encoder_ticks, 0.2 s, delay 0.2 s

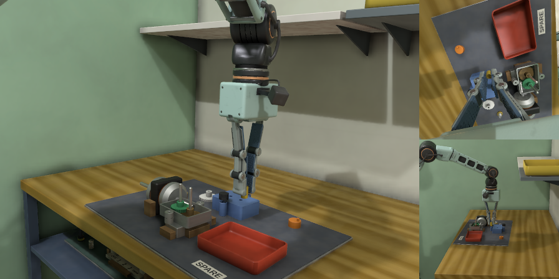R joints 4 41 24 78 -17 65 -67, 597 110 84, -1 0 -100, -100 1 1, 12. Torso joints 302. Base. Camera 95 -313 288, 68 71 -19, 72 -69 3
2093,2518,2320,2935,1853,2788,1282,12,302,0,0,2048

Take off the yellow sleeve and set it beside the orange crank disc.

2089,2645,2299,2782,1829,2804,1238,8,302,0,0,2048
